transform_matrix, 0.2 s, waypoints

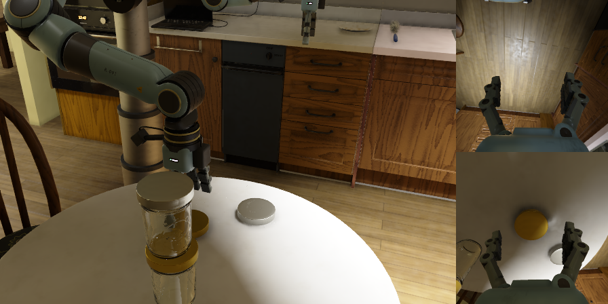R 335 -556 43, 1 1 -100, 17 99 1, 104. L 501 241 187, 0 0 -100, 0 100 0, 104. Camera 560 -1207 527, -19 86 -47, 98 22 1
right matrix: -0.986 0.168 0.009 0.335 0.168 0.986 0.006 -0.556 -0.008 0.008 -1.000 0.043; gripper: 0.104
left matrix: -1.000 -0.001 -0.001 0.501 -0.001 1.000 0.000 0.241 0.001 0.000 -1.000 0.187; gripper: 0.104

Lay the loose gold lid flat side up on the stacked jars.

right matrix: -0.986 0.169 0.015 0.335 0.169 0.986 0.002 -0.557 -0.015 0.005 -1.000 0.034
